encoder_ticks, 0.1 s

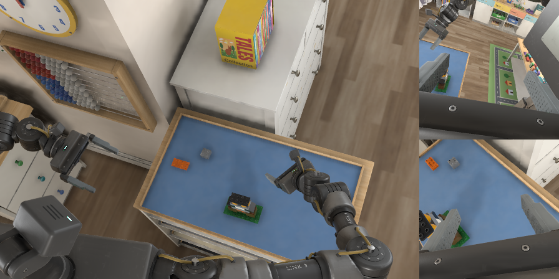R joints 43 71 -76 98 -19 6 -121, 520 -388 209, 50 53 -69, 73 -68 0, 89. L joints 51 40 -33 136 -59 23 -93, 347 57 527, -27 -92 -28, -96 24 11, 110. Torso joints 928. Camera -5 -452 1615, 38 20 -90, 16 -98 -15
2541,2857,1179,3164,1829,2111,670,89,2631,2504,1668,3591,1378,2311,992,110,928

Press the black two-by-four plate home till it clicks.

2528,2864,1195,3148,1863,2090,712,110,2631,2505,1668,3591,1378,2311,992,110,928
